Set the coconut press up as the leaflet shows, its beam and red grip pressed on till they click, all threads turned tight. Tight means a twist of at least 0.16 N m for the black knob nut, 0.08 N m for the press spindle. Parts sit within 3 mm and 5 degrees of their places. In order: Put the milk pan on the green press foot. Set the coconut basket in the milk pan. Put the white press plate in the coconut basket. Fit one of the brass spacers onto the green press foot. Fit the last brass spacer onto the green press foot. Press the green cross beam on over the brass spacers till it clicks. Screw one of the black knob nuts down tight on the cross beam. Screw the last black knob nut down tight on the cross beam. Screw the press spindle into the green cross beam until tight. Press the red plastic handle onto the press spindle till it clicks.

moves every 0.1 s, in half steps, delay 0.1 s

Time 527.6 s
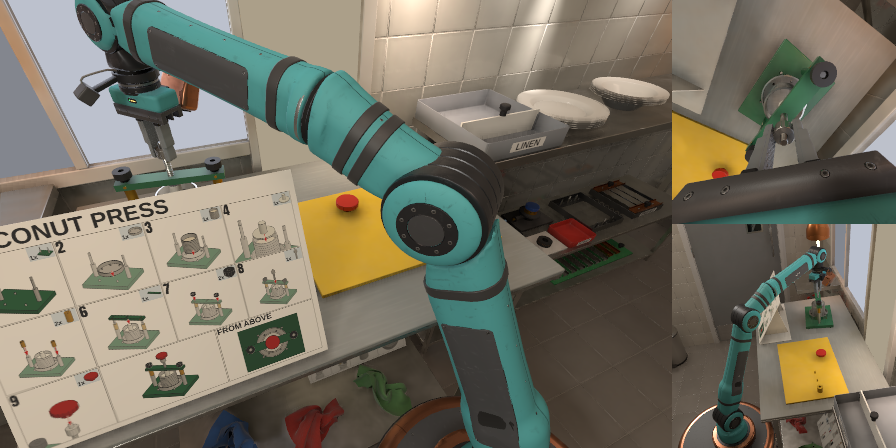C540 R421585400500600500409500542025

R504474498
R505456502500498500500
R525448511500494500500
R548458522502490499536
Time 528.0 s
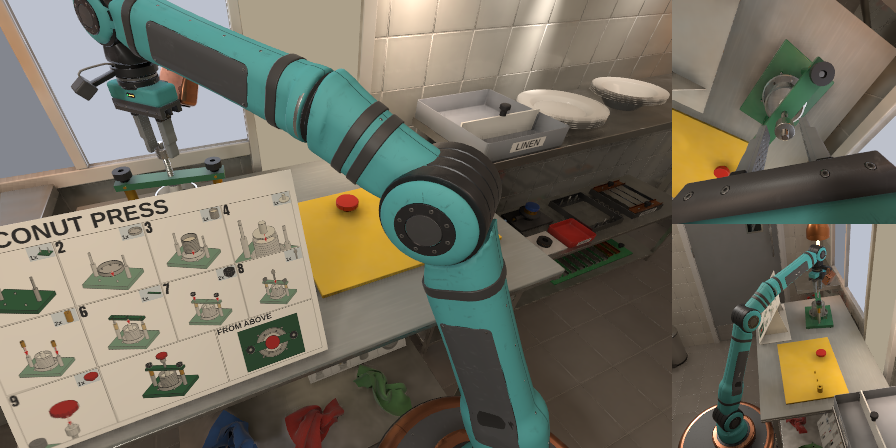C540 R421582400500600500409500542042

R579486539508482499500
R600514551515474496500
R613534559523468493500
R614542560529464492500
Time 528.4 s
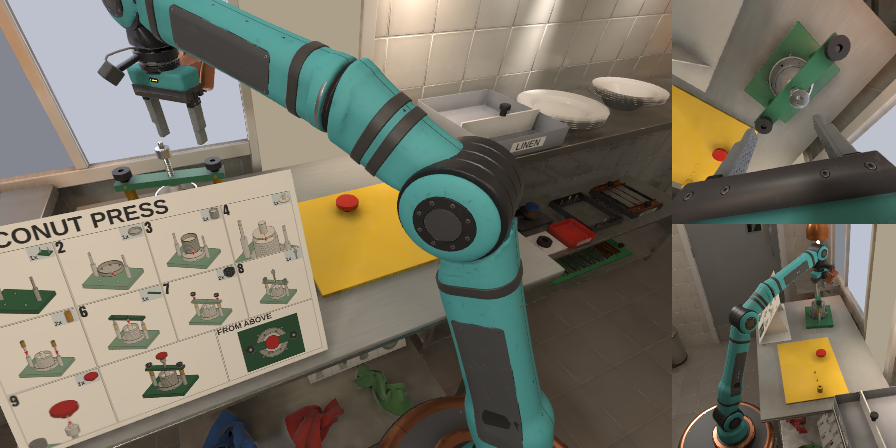C540 R433579406501600504405500532078

R613544559534460495500
R613544557536456496500
R615546549538454498500
R616546540538454501500
